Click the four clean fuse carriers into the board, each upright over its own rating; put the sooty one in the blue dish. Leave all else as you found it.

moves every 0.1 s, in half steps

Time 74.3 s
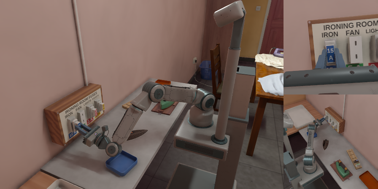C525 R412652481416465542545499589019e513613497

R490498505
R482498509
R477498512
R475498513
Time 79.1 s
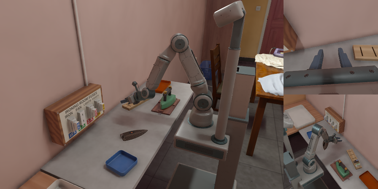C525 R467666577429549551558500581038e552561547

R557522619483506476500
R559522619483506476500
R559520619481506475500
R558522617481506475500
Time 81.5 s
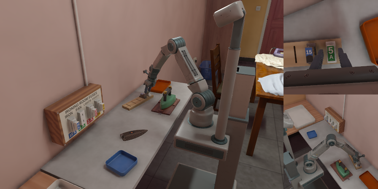C525 R510689657475594523567500574038e555574586

R501524498e496510513
R500510500e498504508
R500504500e499502504
Re500502500
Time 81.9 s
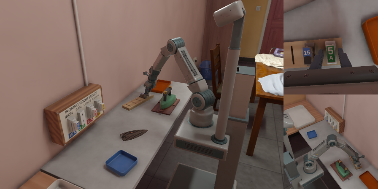C525 R510692657475594523567500574038e555575588

R500500500500500500462
hold
hold
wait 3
R500490500
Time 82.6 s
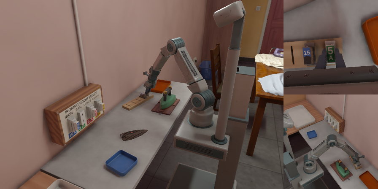C525 R510692657475594523567500574019e555575588

R500478500
R500454500
R499434497
R491430489503502503500
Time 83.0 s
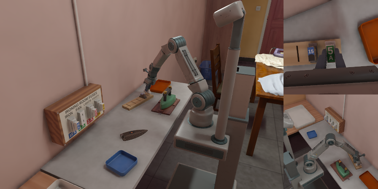C525 R510683657475594523567500574019e556571583

R481440475508506509500
R464460453514510515500
R448476431523514522500
R438482411528516525500
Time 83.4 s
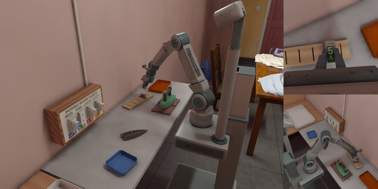C525 R502673647467588535572500569019e559564571

R438480399531516527500
R442478390533512527500e508478440
R447476387531510527500
R457474390530508524500
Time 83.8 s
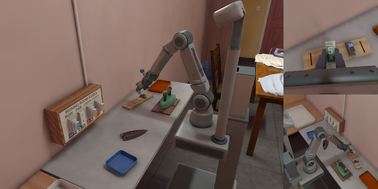C525 R490669624455568558579500561019e560560557

R453470383533506523500
R456468379533504523500
R459468378531500522500
R461468379529498522500
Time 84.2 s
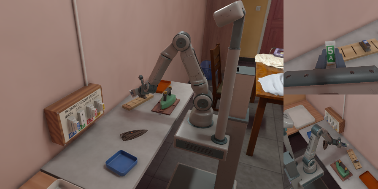C525 R480662597447545572580500560019e555560547

R459468376527496521500
R459470376527494521500
R459470376525492520500
R457472375525488520500
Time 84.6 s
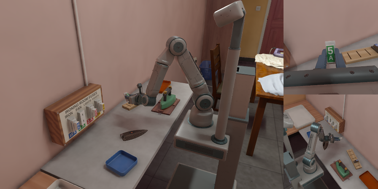C525 R472655570439521576578500563019e545564537

R457474375524488518500
R453476376521486519500
R450478377521484519500
R445484380519482519500
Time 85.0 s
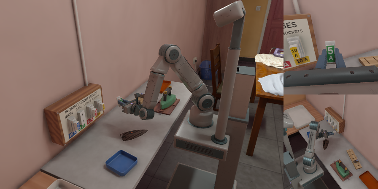C525 R462650543429499571571499571019e535572524

R441488381517480518500
R434492383517480520500
R429496385515478519500e462558440
R422502389514476517500e466562443
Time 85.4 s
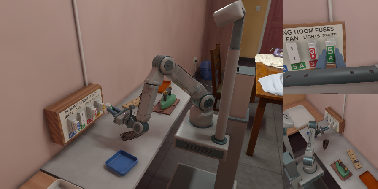C525 R448649516421480559560500580019e526584512

R419506399512476516500e465566451
R416508419510480516500
R420510441508482513500
R437508468506488506500
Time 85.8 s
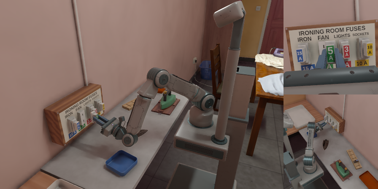C525 R431650498417467545548500588019e519598503

R455504490501492503500
R474500502
R487500507
hold
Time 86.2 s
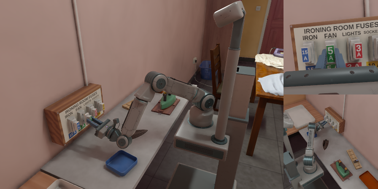C525 R424651496416466542544500590019e517601503

hold
hold
R501500503502500501500
hold
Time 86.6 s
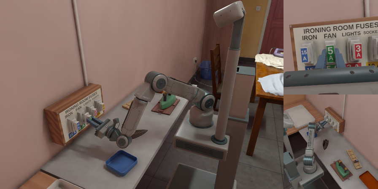C525 R424651497416465541544499590019e517601503

R500500500
hold
R497500501
R494502505500502500500
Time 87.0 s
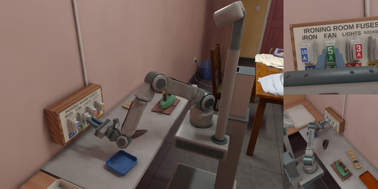C525 R424651497416465541545499590019e517601503

R489502507
R487500508
R487498508
R490500505502500501500
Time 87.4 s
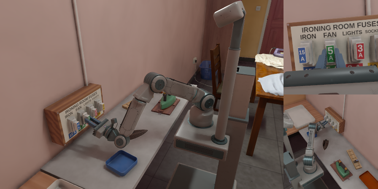C525 R421652498416465542545499589019e516603504

hold
R495500503
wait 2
R499500502
R497500503
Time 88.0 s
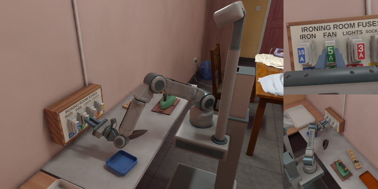C525 R421652498416465542545499589019e515603504

R492498506500500500500
R482498509
R477498514499500497500
R474496515
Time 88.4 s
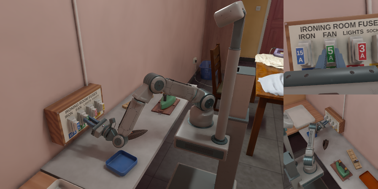C525 R419652499416465542545499589019e515604504

R477498514
R474496515
R472496516
R470496516
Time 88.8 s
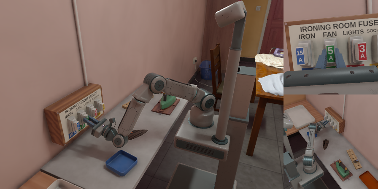C525 R419652499416465542545499589019e514604504

R469496518
R472496516
R479498512
R487498508
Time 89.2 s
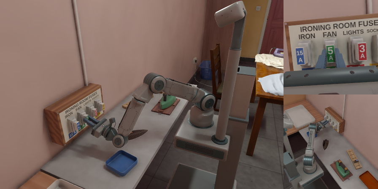C525 R419652499416465542545499589019e514604504

R496498505500500500500
R503500503
R504500501500500500500
R504500501
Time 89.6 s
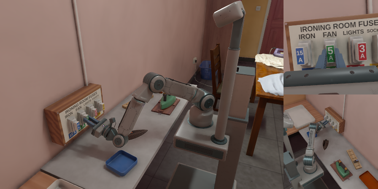C525 R419652499416465542545499590019e515603505

R504500501
R504500501
R504500499500500500519
R504500499
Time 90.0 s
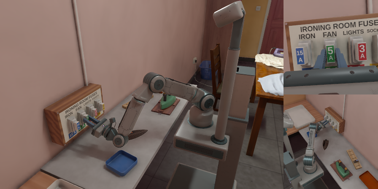C525 R419652499416465541544499590037e515603505

hold
hold
hold
R506500500
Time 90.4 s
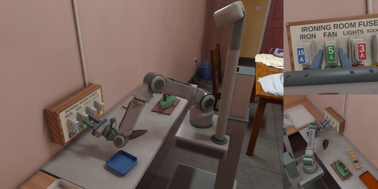C525 R420652498416465541544499590038e515603504

R516500497500502500500
R532500485
R543500478e516486482
R538498480
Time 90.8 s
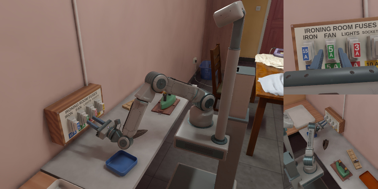C525 R427652495416465542545499589038e517601502

R523498488
R509500497
R505502504498500499500
R512506521497500495500
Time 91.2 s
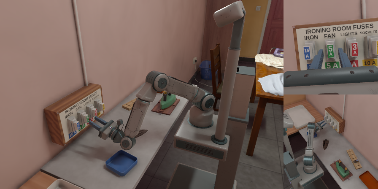C525 R429652495416466542545500589038e518600501

R520510542495500488500
R533514569490500480500
R544520594487502475500
R551524610486504472500
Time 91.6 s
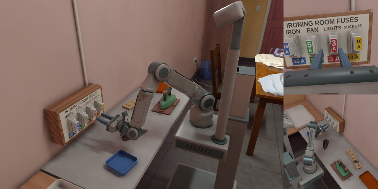C525 R437656512412483545545499589038e521590510

R551528617484504470500e535436563
R553528619482506469500
R553526619482506469500
R552528621482508469500
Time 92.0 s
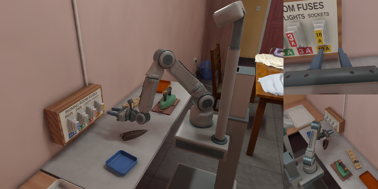C525 R449662538413509548548499588038e529577525

R551528623482508471500
R552526621484508472500
R552526621484510472500
R552526621483510474500
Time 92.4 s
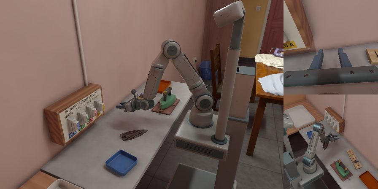C525 R460668564421533551554500584038e539568539

R552526621483510474500
R553524619483508476500
R555522620483508476500e541482542
R555522620483510476500e536488545
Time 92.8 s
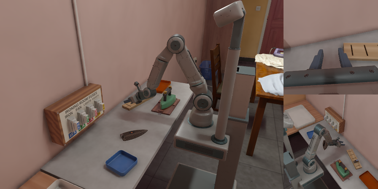C525 R472673591432554550560500580038e549563550

R555522618484510478500e538494565
R557522619483508480500e544500581
R556520620483508480500e547504584
R557520619485508481500e548510582
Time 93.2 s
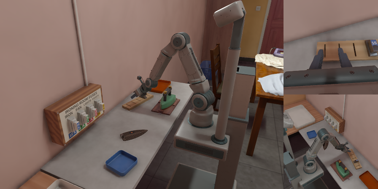C525 R484678617445569547564500576038e558563566

R558518615485506483500e544512575
R559516611486504485500e535514561
R557514604488504486500e524516550
R547514584489502488500e514516536
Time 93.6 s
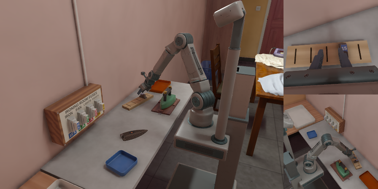C525 R496682640455580540567500574038e565566581

R535508561492502493500
R522504536
R510502516501500498500
R503502505501500498500
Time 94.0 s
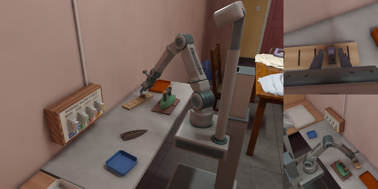C525 R500683647457582538567500574038e567568585

hold
hold
hold
R499504497
R498512499
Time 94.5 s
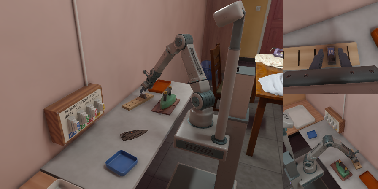C525 R500683647458582539567500574038e566568584

R500526500
R500536500500502500500
R500532500
R500522500
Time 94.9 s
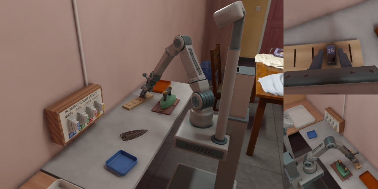C525 R499689647458582539568500574038e565571589

R502512501
hold
hold
R500500500500500500462
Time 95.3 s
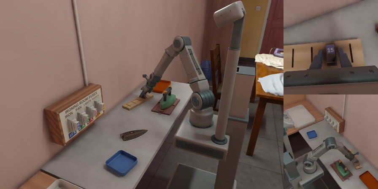C525 R500691647458582539568500574038e565572590

R500500500
hold
hold
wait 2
R500492500
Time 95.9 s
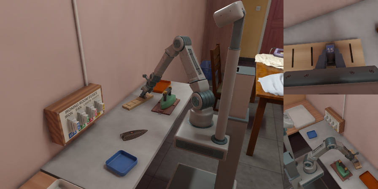C525 R500691647458582539568500574019e565572590

R500480500
R500458500
R499442496
R497444484498498499500
